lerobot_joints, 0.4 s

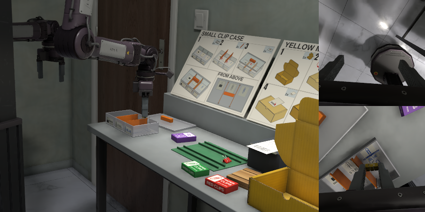R joints -14 -1 0 97 14 -83 42, 369 -237 874, -1 -1 -100, -82 -57 1, 25. L joints -3 -1 9 96 -1 -93 -8, 432 279 932, 0 0 -100, 0 -100 0, 110. Torso joints 945. Base. Camera -912 -1031 1274, 84 48 -24, 50 -86 4
{"right_j1.pos": -14.3, "right_j2.pos": -1.4, "right_j3.pos": 0.0, "right_j4.pos": 96.9, "right_j5.pos": 13.6, "right_j6.pos": -82.7, "right_j7.pos": 41.7, "right_grip.pos": 23, "left_j1.pos": -3.2, "left_j2.pos": -0.5, "left_j3.pos": 8.7, "left_j4.pos": 95.9, "left_j5.pos": -0.7, "left_j6.pos": -92.6, "left_j7.pos": -8.0, "left_grip.pos": 100, "t1.pos": 945.2, "forward.pos": 0.0, "left.pos": 0.0, "turn_left.pos": 0.0}

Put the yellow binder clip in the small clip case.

{"right_j1.pos": -9.8, "right_j2.pos": 0.9, "right_j3.pos": -12.2, "right_j4.pos": 92.6, "right_j5.pos": 10.7, "right_j6.pos": -82.8, "right_j7.pos": 39.5, "right_grip.pos": 13, "left_j1.pos": -3.2, "left_j2.pos": -0.5, "left_j3.pos": 8.7, "left_j4.pos": 95.9, "left_j5.pos": -0.7, "left_j6.pos": -92.6, "left_j7.pos": -8.0, "left_grip.pos": 100, "t1.pos": 945.2, "forward.pos": -0.1, "left.pos": -0.2, "turn_left.pos": 0.0}
